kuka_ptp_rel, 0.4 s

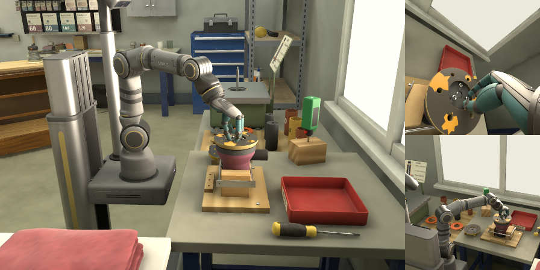R joints -9 -5 -47 97 -3 47 -1, 410 -273 170, 3 -2 -100, 80 -59 3, 5, tips 13 27 105, 13 52 105, 5 37 63. Torso joints 317. Base. Camera 397 -1211 521, -7 94 -34, 100 7 -2

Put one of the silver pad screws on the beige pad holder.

PTP_REL {A1 0.03, A2 0.16, A3 -0.10, A4 -0.14, A5 0.22, A6 0.04, A7 -0.19}
GRIP(0.1)
SET_thumb({thumb_x -0.1, thumb_y 5.4, thumb_z -0.1})
SET_index({index_x 0.1, index_y -4.7, index_z -0.1})
